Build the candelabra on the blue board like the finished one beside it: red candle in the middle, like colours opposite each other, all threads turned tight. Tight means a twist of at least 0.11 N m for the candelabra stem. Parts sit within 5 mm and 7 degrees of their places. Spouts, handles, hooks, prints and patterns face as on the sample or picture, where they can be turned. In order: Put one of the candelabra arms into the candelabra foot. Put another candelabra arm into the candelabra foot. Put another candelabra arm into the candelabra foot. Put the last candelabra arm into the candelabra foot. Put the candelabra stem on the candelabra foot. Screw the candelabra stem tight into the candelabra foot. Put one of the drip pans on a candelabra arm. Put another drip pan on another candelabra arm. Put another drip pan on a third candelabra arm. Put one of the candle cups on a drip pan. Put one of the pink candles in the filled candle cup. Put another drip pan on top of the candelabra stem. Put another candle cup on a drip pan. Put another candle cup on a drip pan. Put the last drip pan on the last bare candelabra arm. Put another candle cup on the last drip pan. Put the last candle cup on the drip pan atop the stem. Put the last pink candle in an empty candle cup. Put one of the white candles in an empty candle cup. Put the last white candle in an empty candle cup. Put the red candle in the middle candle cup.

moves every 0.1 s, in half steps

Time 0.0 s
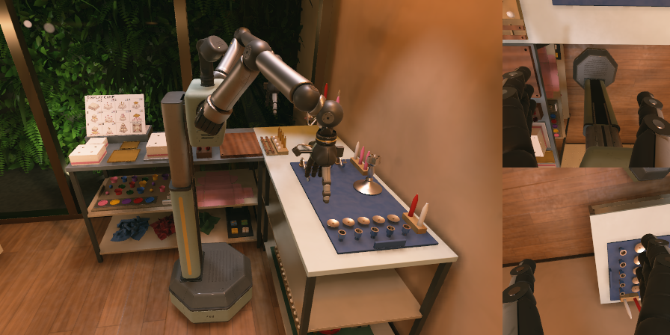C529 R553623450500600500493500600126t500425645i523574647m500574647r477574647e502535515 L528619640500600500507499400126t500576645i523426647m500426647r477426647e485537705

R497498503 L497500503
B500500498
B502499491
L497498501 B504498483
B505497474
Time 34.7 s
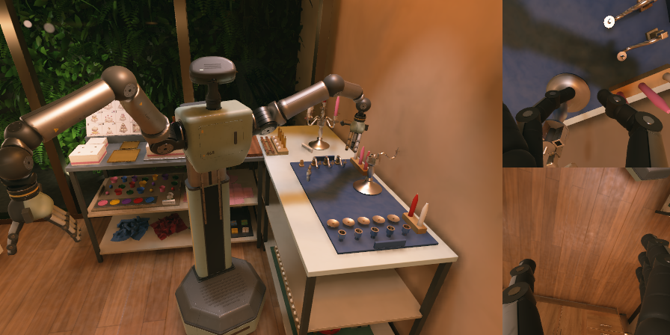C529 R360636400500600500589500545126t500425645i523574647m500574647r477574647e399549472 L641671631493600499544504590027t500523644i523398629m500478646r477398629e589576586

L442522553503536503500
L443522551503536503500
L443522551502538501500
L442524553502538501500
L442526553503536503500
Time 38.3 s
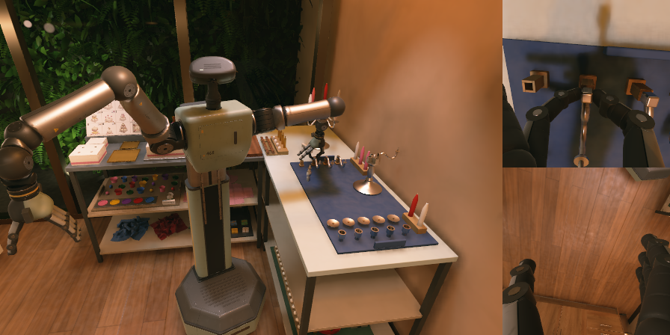C529 R360636400500600500589500545126t500425645i523574647m500574647r477574647e399549472 L601709670495599514599503512008t500515644i523403634m500489646r477403634e597604594

L497460501i500506505r500506505
L500456500t500474486i500507505r500507505
L507448492498500499500
L518438479
L533430463498500499500i500504502r500504502
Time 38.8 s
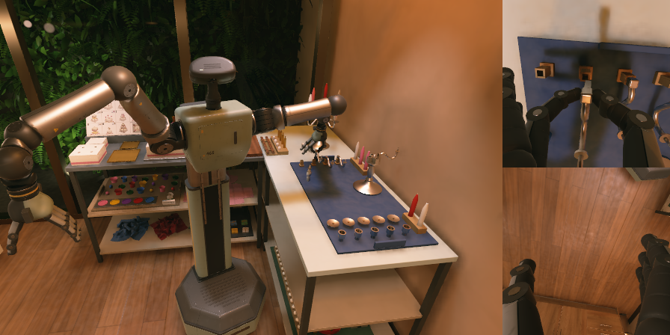C529 R360636400500600500589500545126t500425645i523574647m500574647r477574647e399549472 L603695668496599514599503512008t500514644i523411640m500489646r477411640e597599589

L543430448496500499500
L550434440494500498500i500504503r500504502
L555438437494500500500i500505503r500505503e486448463
L555444437496500500500i500503502r500505503e483444466
L556448436496500499500i500499499e482452468
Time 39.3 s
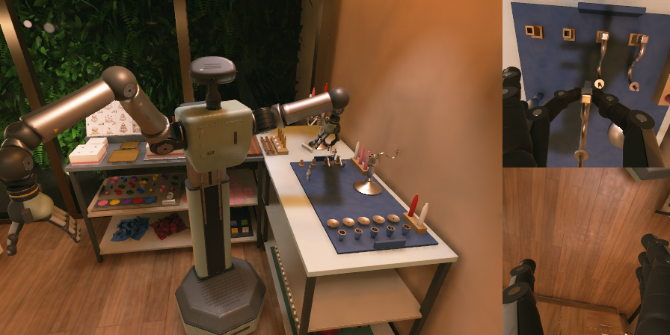C529 R360636400500600500589500545126t500425645i523574647m500574647r477574647e399549472 L617678651496599510599503512008t500514644i523417643m500489646r477417643e595588577

L556450436496500500500i500499499e477446475
L559452434494500500500e477448483
L559454432494500498500i500502501e480460486
L560458431494500498500
L561460429i500503501
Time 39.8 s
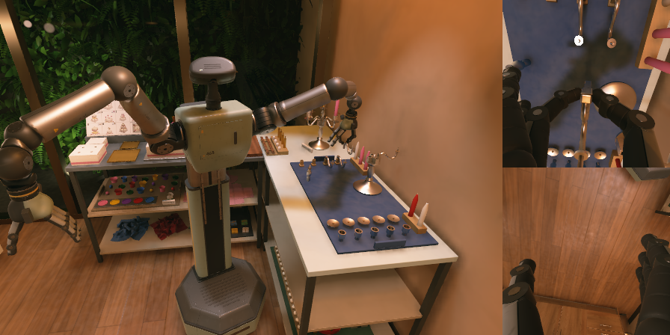C529 R360636400500600500589500545126t500425645i523574647m500574647r477574647e399549472 L634666631497600507599503512008t500514644i523417643m500489646r477419644e589576572

L563460428494500500500
L563464429
L563468429494500498500i500503501
L564472426494500498500
L564476426
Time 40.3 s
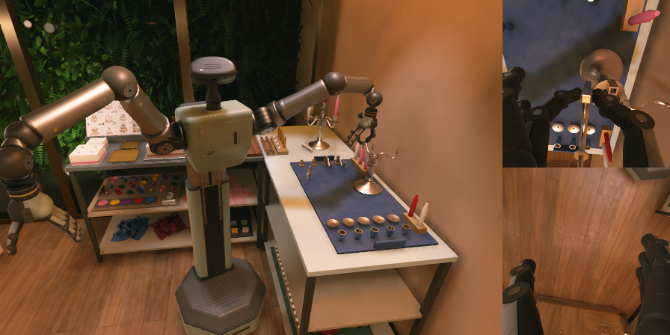C529 R360636400500600500589500545126t500425645i523574647m500574647r477574647e399549472 L652657610497600502599503512008t500514644i523421644m500489646r477419644e587572575

L563488429496500499500
L557500434
L538514456496500499500
L519522477
L505514493
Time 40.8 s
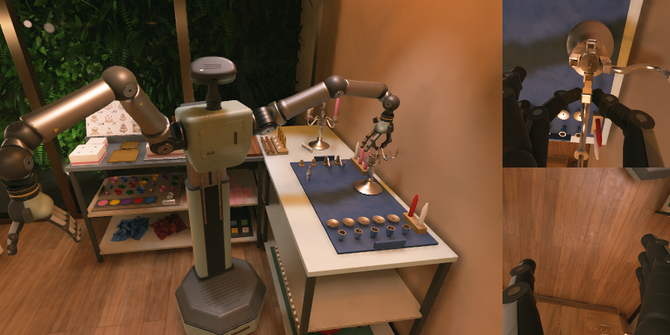C529 R361636400500600500589500545126t500425645i523574647m500574647r477574647e399549472 L665658596497600500599503513008t500514644i523422645m500489646r477419644e590577580

hold
hold
hold
hold
hold
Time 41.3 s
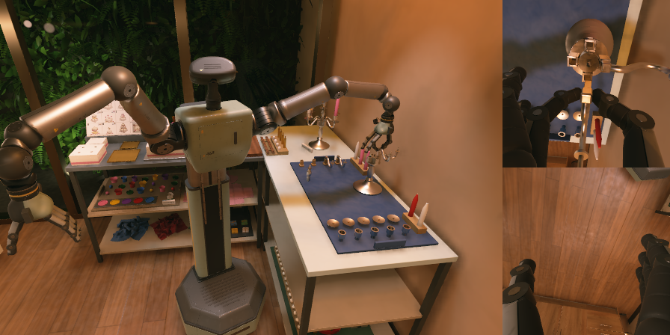C529 R360636400500600500589500545126t500425645i523574647m500574647r477574647e399549472 L665659595498600500599502512008t500514644i523422645m500489646r477419644e590577580

L497500501499502504500
L497502501500502506500
L497508501500500504500
L497510501500500504500
L497510501
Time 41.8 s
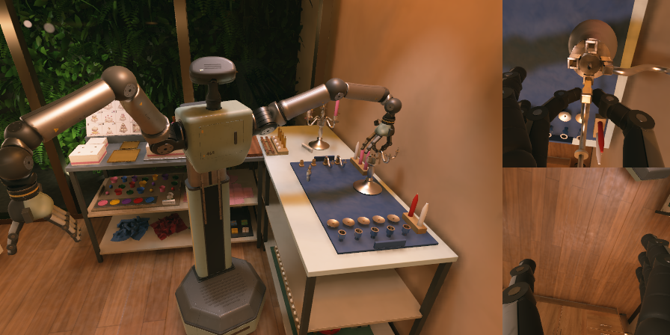C529 R360636400500600500589500545126t500425645i523574647m500574647r477574647e399549472 L665661595493600500599507512008t500514644i523422645m500489646r477419644e591580583

L497510501
L496510500500500500500
L496512500
L497516501
L497520501
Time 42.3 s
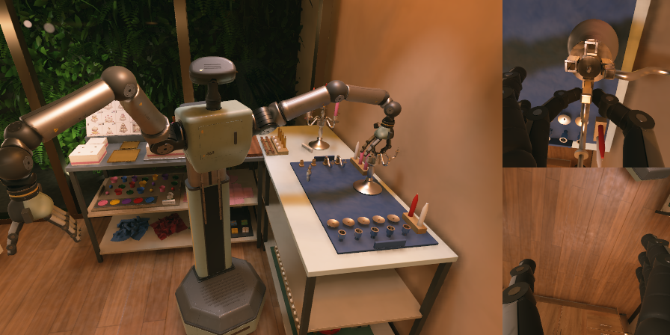C529 R360636400500600500589500545126t500425645i523574647m500574647r477574647e399549472 L665665595493600501599507512008t500514644i523422645m500488646r477419644e592582583

L497522503
L497526503
L497532501
L497530501
L497520503
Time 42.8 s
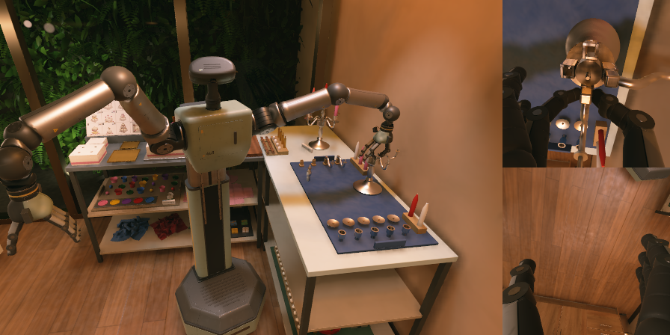C529 R360636400500600500589500545126t500425645i523574647m500574647r477574647e399549472 L665670595493600501599507511008t500514643i523422645m500488646r477419644e593585581

hold
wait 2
L497506501t500481491m500532482
L497502501t500493498m500512496
Lt500501500m500501500
L497502501m500499500
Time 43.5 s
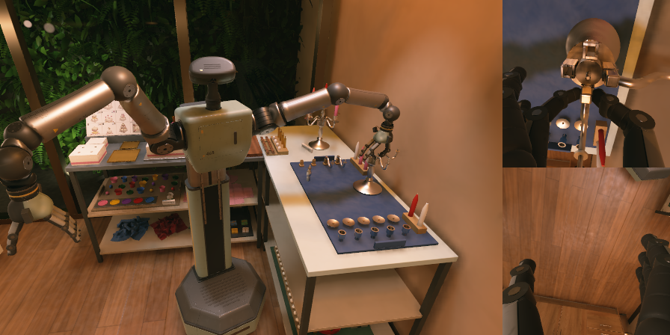C529 R360636400500600500589500545126t500425645i523574647m500574647r477574647e399549472 L665670595493600501599507512010t500515644i523422645m500487647r477419644e593585581

hold
L497498501t500500499m500500499
L497486501t500502499m500498499
L497474501t500507500i500492496m500493499r500493496
L497464501t500509501i500484491m500491500r500488493
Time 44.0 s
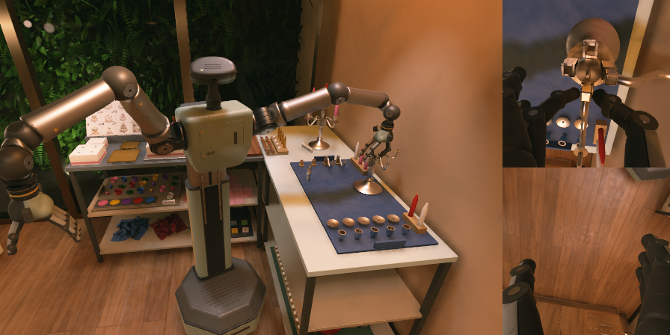C529 R360636400500600500589500545126t500425645i523574647m500574647r477574647e399549472 L665668595493600500599507512017t500518643i523420644m500484646r477418644e593583582

L494462504t500506501i500484490m500494500r500484489
L487474519t500502501i500485490r500486490
L476490536m500500501
L463504559503498499500i500493495r500494495
L453512574i500497497m500501500r500497497
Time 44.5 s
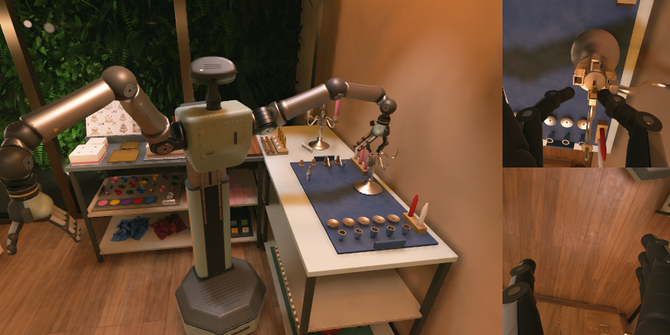C529 R360636400500600500589500545126t500425645i523574647m500574647r477574647e399549472 L661664603493600501599507512028t500523645i523399631m500478647r477399631e591579582

L448518583504500500500i500498498
L446522587504500500500r500497497
L447524585504500500500i500496496r500497498
L446528587504500500500i500496496
L446530587504498500500
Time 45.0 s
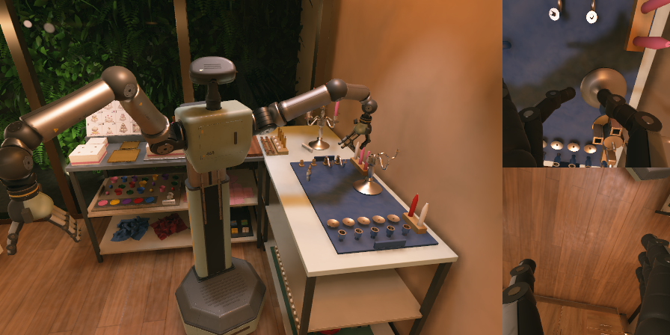C529 R360636400500600500589500545126t500425645i523574647m500574647r477574647e399549472 L647671626494600505599505512027t500523645i523400632m500479646r477399631e592581580

L446532587504498500500
L447534585504500500500r500499499
L447536585505500498500
L450538584505500498500
L451540580504498500500
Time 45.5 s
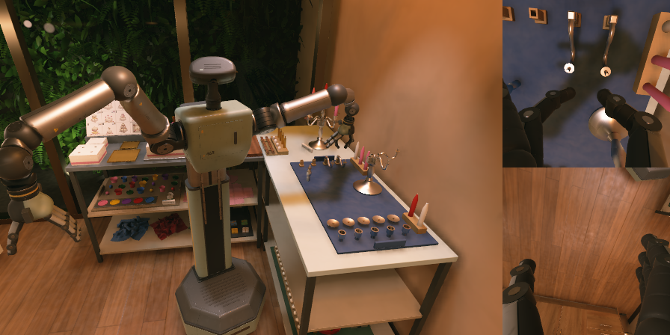C529 R360636400500600500589500545126t500425645i523574647m500574647r477574647e399549472 L633681650495600509599504513027t500523645i523400632m500479646r477398629e594588586

L448544581506498500500
L452548578
L454556571504500500500
L462558561
L475548540503500499500
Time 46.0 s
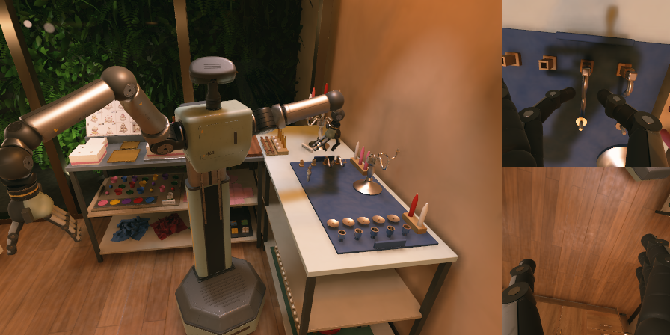C529 R360636400500600500589500545126t500425645i523574647m500574647r477574647e399549472 L622695670495599512599503514027t500523645i523400632m500479646r477398629e596598598

L486536520
L493520506
hold
hold
hold
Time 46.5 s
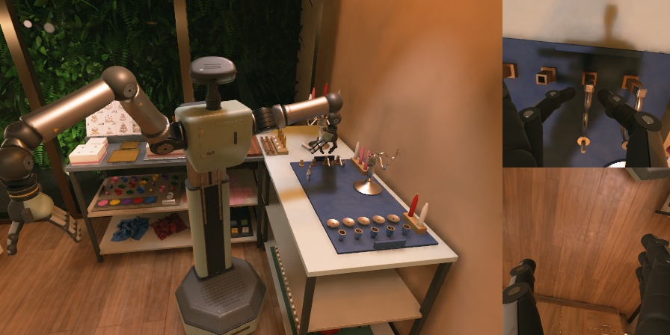C529 R360636400500600500589500545126t500425645i523574647m500574647r477574647e399549472 L620701673495599513599503514027t500523645i523400632m500479646r477398629e596601600

L503512499500502500500
L505528498502504501500t500499500i500497498m500501500
L503538499t500496500m500504500
L500536500
L497524501t500496500m500504500
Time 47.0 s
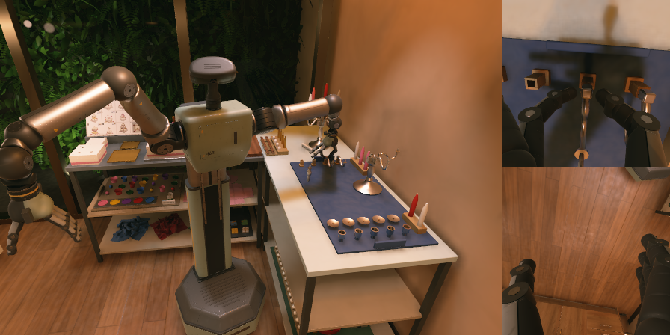C529 R360636400500600500589500545126t500425645i523574647m500574647r477574647e399549472 L621708672495599514599503512021t500521645i523398630m500481646r477398629e596603601

Lt500496500m500504500
Lt500496500m500504500
Lt500496500m500504500
Lt500496500m500504500
Lt500501500m500502500
Lt500491496i500502502m500515493r500502502
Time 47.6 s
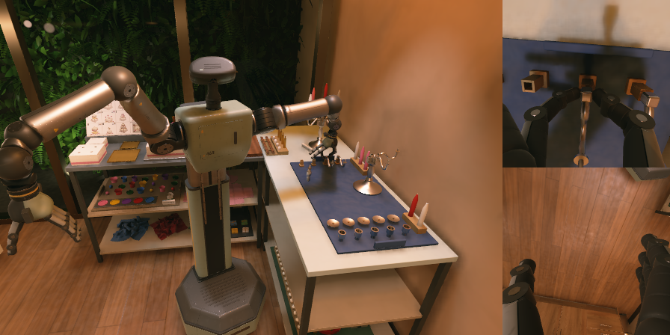C529 R360636400500600500589500545126t500425645i523574647m500574647r477574647e399549472 L621709672495599514599503512013t500517645i523398629m500486647r477398629e596604602

Lt500480490i500506505m500530483r500506505
L498496499t500472485m500538474
L498484499i500506505m500537476r500506505
L497470501i500506505r500506505
L497458501i500507505m500537475r500507505
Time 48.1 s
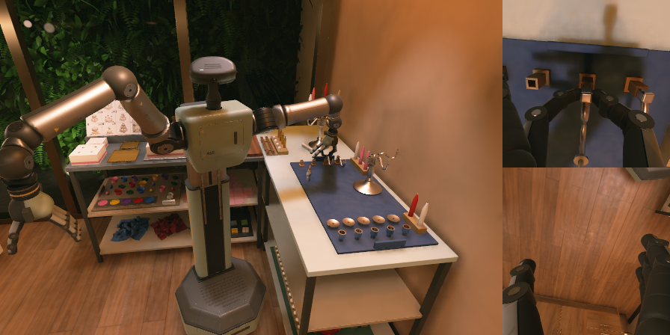C529 R361636400500600500589500545126t500425645i523574647m500574647r477574647e399549472 L621705672495599514599503512008t500514644i523406636m500488645r477405636e596603601

L498456499i500507505r500507505
L503448491498506499500
L509442482498514499500i500505503r500505503
L513442471498524499500
L517446461496532500500
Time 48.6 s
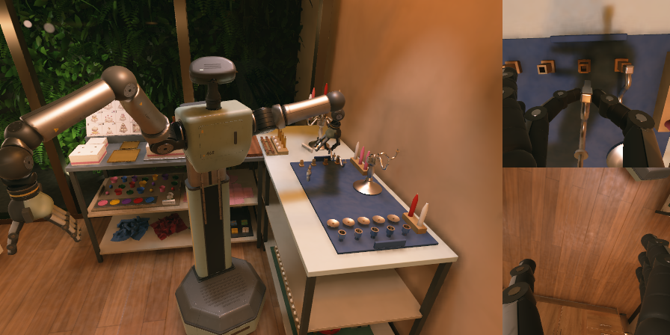C529 R360636400500600500589500545126t500425645i523574647m500574647r477574647e399549472 L624691667497599514600503499008t500514644i523414641m500488645r477414641e596597594

L521452455496536500500i500503502r500503502
L523456455496536500500
L524460453496536500500
L522464453496534500500
L523466451496534500500i500499499r500500499e494472470
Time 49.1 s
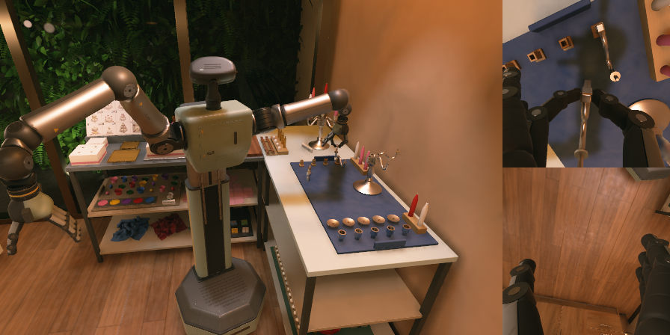C529 R360636400500600500589500545126t500425645i523574647m500574647r477574647e399549472 L630681653501599511594503465008t500514644i523416643m500488645r477416643e596592584

L525464450496536500500e491466473
L525466450496536500500i500499499r500501500e490470475
L524468451497536501500i500502501r500504502e488468476
L525468450497536503500e488470476
L526470448495536502500e488472481
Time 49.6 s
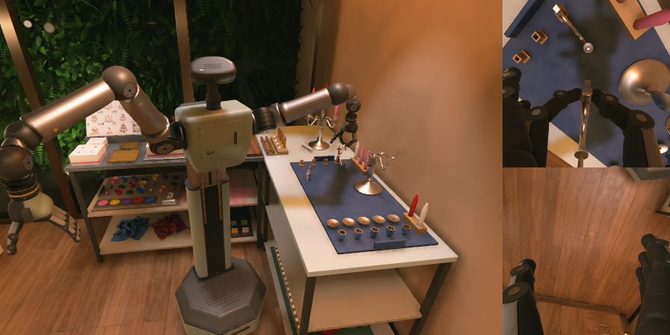C529 R360636400500600500589500545126t500425645i523574647m500574647r477574647e399549472 L638672639502600507576503435008t500514644i523417643m500488645r477420644e593583577

L526472448495534502500e487472484
L526472448497534503500i500502501r500502501e488478481
L525472450497536501500e490482481
L527474446497536501500e488476487
L527474446497536503500e489482489
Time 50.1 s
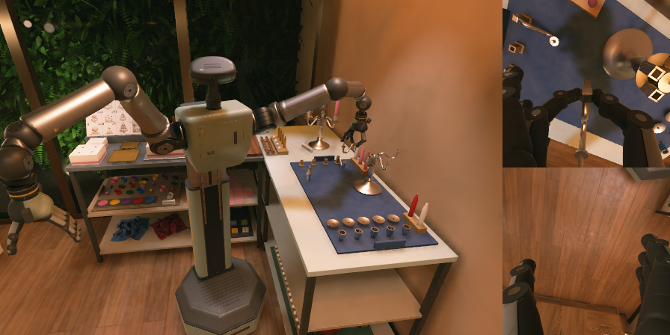C529 R360636400500600500589500545126t500425645i523574647m500574647r477574647e399549472 L646665623502600504550503413008t500514644i523419644m500488645r477422645e590577573

L526474448497536503500e493490491
L528476447497536503500e489484494
L529478445499534504500e491484497
L530478443499534504500e495494496
L527480444499530502500e500502494
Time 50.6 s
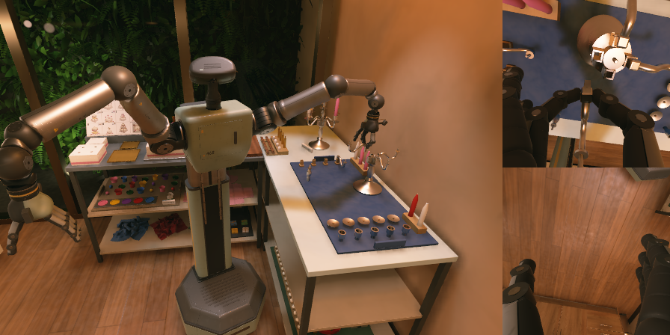C529 R360636400500600500589500545126t500425645i523574647m500574647r477574647e399549472 L654659608500600503519503402008t500514644i523419644m500488645r477422645e588574571

L524490453499520502500e501504496
L517496466497510501500
L508498484
hold
hold
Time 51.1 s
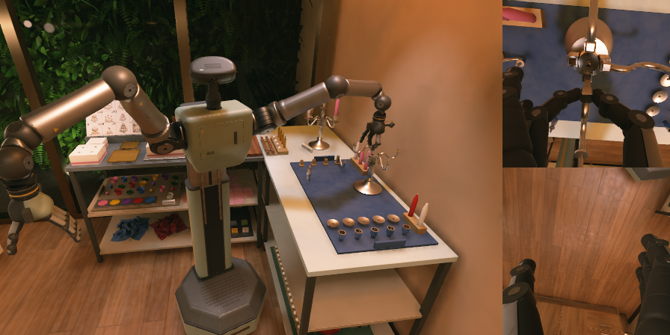C529 R360636400500600500589500545126t500425645i523574647m500574647r477574647e399549472 L658659601499600502512502401008t500514644i523419644m500488645r477422645e588574571

hold
L496500500503500499500
L496502499
L496504499503498499500
L497508501503498499500
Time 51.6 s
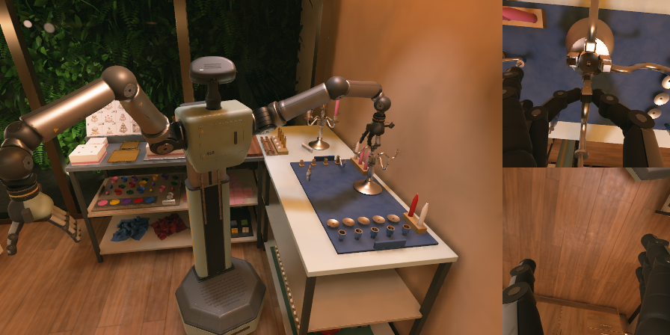C529 R360636400500600500589500545126t500425645i523574647m500574647r477574647e399549472 L657660601500600504513504401008t500514644i523419644m500488645r477422645e588575569

L497510503
L497510501
L497510501
L497512501
L496516500
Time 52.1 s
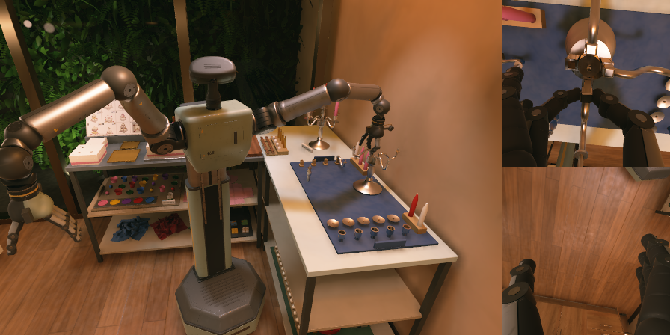C529 R360636400500600500589500545126t500425645i523574647m500574647r477574647e399549472 L658664601501600504513504401008t500514644i523419644m500488645r477422645e589577567

L496520500
L497522501
L497526501
L499530502
L499530502
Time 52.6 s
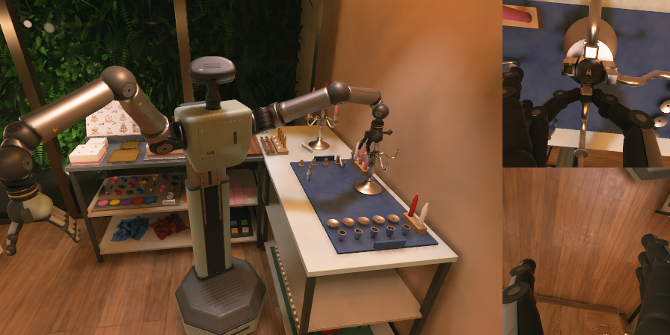C529 R360637400500600500589500545126t500425645i523574647m500574647r477574647e399549472 L657670601501600505513504401008t500514644i523419644m500488645r477422645e590580566

L497520501
hold
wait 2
L497506503t500487494m500521490
L497502501t500500501m500501500
Lt500501500m500500501
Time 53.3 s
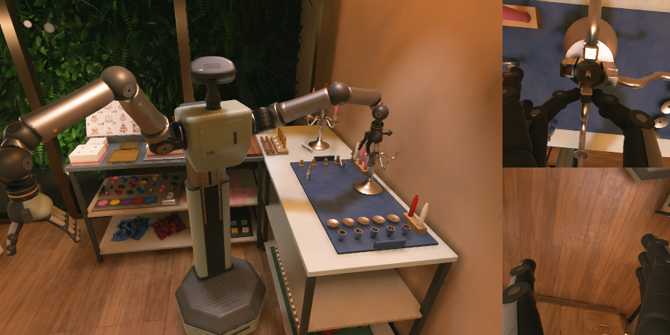C529 R360637400500600500589500545126t500425645i523574647m500574647r477574647e399549472 L657670601501600505513505401010t500514644i523419644m500487646r477422645e591581566

L497502503500500500500m500501500
Lt500501499m500501499
L497496501m500500499
L497486501t500504499i500499499m500496499r500498499
L497474501t500507501i500489493m500493500r500487493
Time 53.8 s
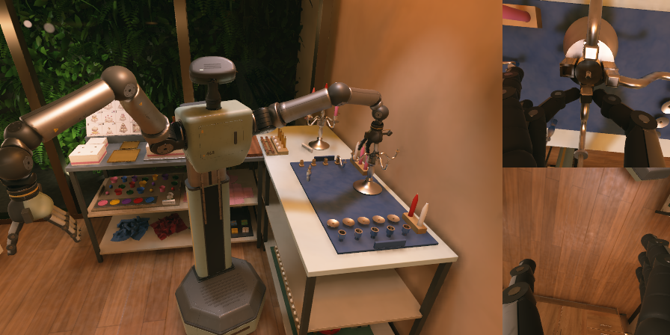C529 R360636400500600500589500545126t500425645i523574647m500574647r477574647e399549472 L657670601501600505513505401015t500517643i523419644m500485646r477422645e590580566

L497464501t500508501i500484490r500483490
L496464505t500504501i500485490m500496501r500483489
L493474519500496500500i500489492r500489492
L489490536500492500500i500493494r500492493
L484504554501480498500
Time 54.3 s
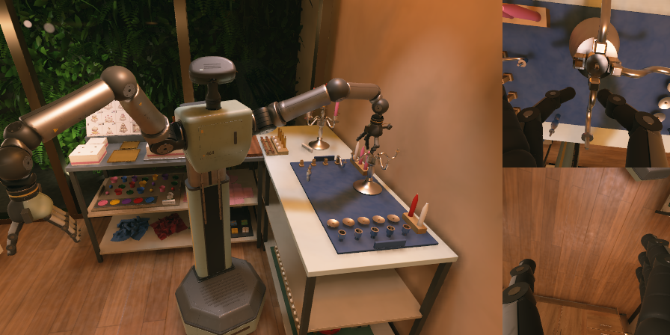C529 R360636400500600500589500545126t500425645i523574647m500574647r477574647e399549472 L656663605501600505516505401027t500523644i523399631m500479646r477401632e589577568

L483512562500470496500i500498498
L483514562502466494500r500498498
L481516561502464494500i500497498
L482516559502464494500i500496496
L483518558502464494500i500498498
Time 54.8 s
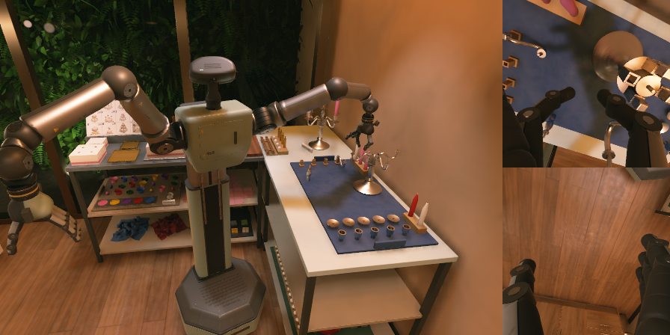C529 R360636400500600500589500545126t500425645i523574647m500574647r477574647e399549472 L653667621504600506546504411027t500523644i523399631m500479646r477398629e590577574

L482520559504462495500
L483520558504464495500
L483520558504464495500
L483522558506464496500e502504522
L483524558506464496500
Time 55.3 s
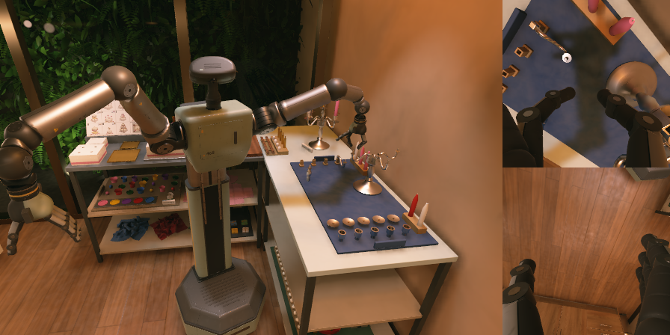C529 R360636400500600500589500545126t500425645i523574647m500574647r477574647e399549472 L649674638505599511574504433027t500523644i523398629m500479646r477398629e591579580

L483522556506464496500
L483524558506464496500
L485524556506464496500
L486526555505464498500
L484528554505464498500
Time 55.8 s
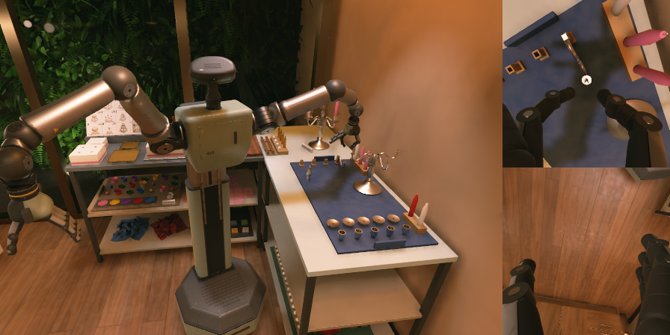C529 R360636400500600500589500545126t500425645i523574647m500574647r477574647e399549472 L645681653503598518593504463027t500523644i523398629m500479646r477398629e592583589

L484530554505464498500
L484530554507464498500
L487534553507464498500
L488536549507464498500
L487542546507464498500
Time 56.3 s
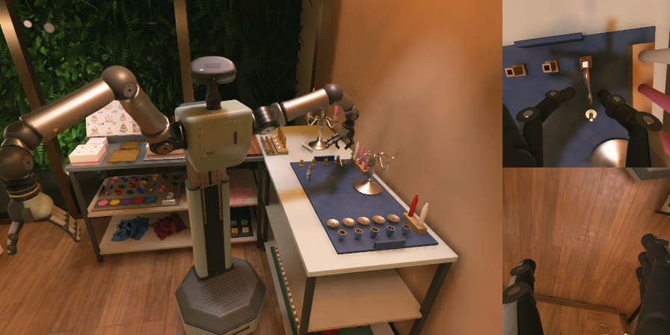C529 R360636400500600500589500545126t500425645i523574647m500574647r477574647e399549472 L642690668497597523600503497027t500523644i523398629m500479646r477398629e593590599

L488544543504468500500
L491544531504480500500
L493536519503490499500
L495520509
hold
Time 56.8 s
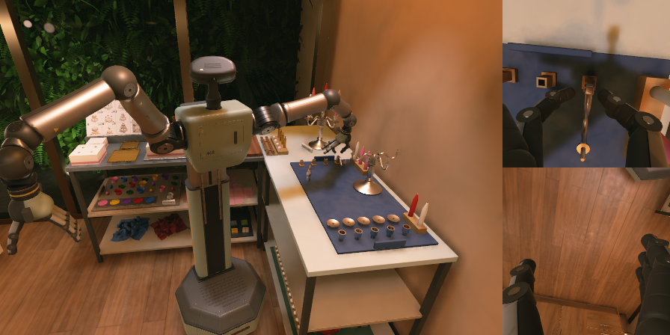C529 R361636400500600500589500545126t500425645i523574647m500574647r477574647e399549472 L640701675494597525599503515027t500523644i523398629m500479646r477398629e593598606

hold
hold
L500510500
L503522499
L503526499502502501500
